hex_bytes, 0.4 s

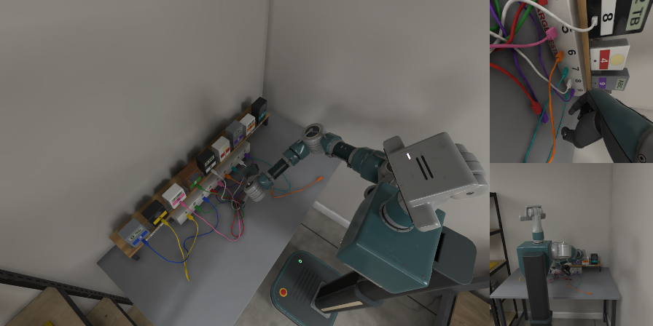R 62 1044 620, 50 72 48, -68 -2 73, 16, tips 15 25 124, 15 68 125, 7 43 74, -10 41 66, -22 39 60. Base. Camera 1119, 0 83 55, 100 0 0

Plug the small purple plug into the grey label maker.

80E7FB80F8227F7808D5C800800800800800800800800800800800800800800800800800800
